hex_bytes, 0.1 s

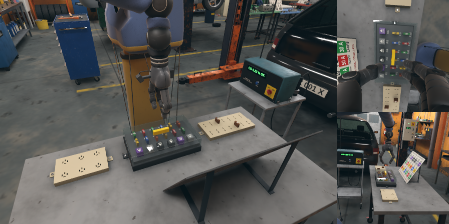R -27 416 625, 1 100 0, -37 1 93, 50, tips 0 -37 177, 15 35 178, -15 35 178. Base. Camera 620, 0 57 82, 100 0 0

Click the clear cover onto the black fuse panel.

7FD7FD7F0800800800AC8800800800800800800800800800800800800
